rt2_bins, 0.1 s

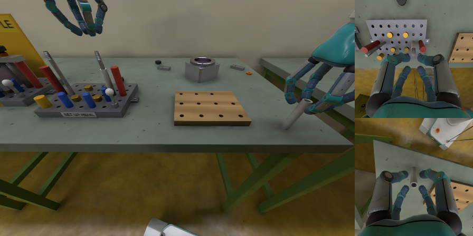R 431 -166 899, 0 0 -100, 21 98 0, 36, tips 0 -25 123, 24 0 123, 0 25 123, -25 0 123. L 407 316 1010, 1 0 -100, 88 -47 0, 24, tips 0 19 123, 19 0 123, 0 -19 123, -19 0 124. Base. Camera 157 26 1033, 71 23 -66, 31 -95 0

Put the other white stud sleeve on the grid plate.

0 128 128 128 128 128 130 191 128 131 128 124 128 128 128 124 128 131 128 128 128 128 128 128 128 128 205 128 128 128 128 128 128 128 128 128 128 128 128 128 128 128
